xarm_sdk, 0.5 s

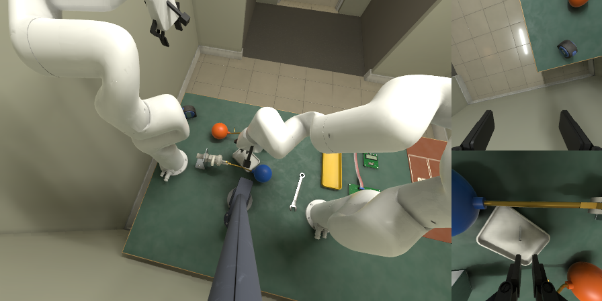R 210 44 65, 1 15 -99, -14 98 15, 16. L 477 462 289, 5 -7 -100, -99 14 -6, 89. Camera -106 20 783, 36 13 -92, 34 -94 0
right.set_servo_cartesian([209.8, 44.1, 64.8, 171.5, 2.0, -172.2])
right.set_gripper_position(153)
left.set_servo_cartesian([477.3, 462.5, 289.1, -176.7, -3.3, -98.3])
left.set_gripper_position(850)

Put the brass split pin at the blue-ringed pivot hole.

right.set_servo_cartesian([296.8, 114.5, 95.0, 181.3, -33.4, -164.0])
left.set_servo_cartesian([477.3, 462.3, 289.0, -176.8, -3.3, -98.3])
